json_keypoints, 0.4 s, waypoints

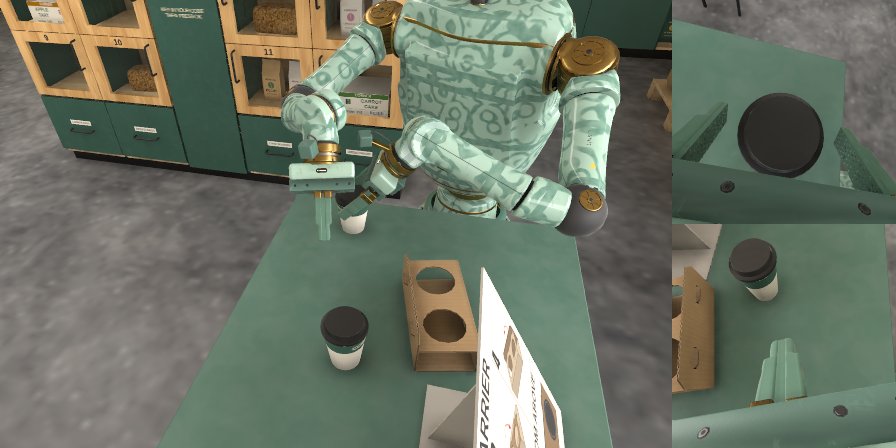R 663 31 132, 51 44 -74, 66 -75 1, 0. L 492 -44 79, 29 -62 -73, -91 -42 0, 105. Base. Camera 1121 464 666, -58 -51 -63, -64 77 -3
{"right": {"points": [602.0, -21.7, 221.3, 656.1, 38.3, 132.0, 669.3, 23.3, 132.2]}, "left": {"points": [457.0, 29.8, 167.0, 435.3, -70.6, 78.8, 548.8, -17.5, 79.4]}, "base": [0.0, 0.0, 0.000]}

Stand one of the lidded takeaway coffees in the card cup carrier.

{"right": {"points": [602.0, -21.6, 221.2, 656.1, 38.4, 132.0, 669.3, 23.4, 132.1]}, "left": {"points": [457.8, 29.8, 166.3, 453.4, -62.2, 78.3, 531.0, -26.6, 78.6]}}
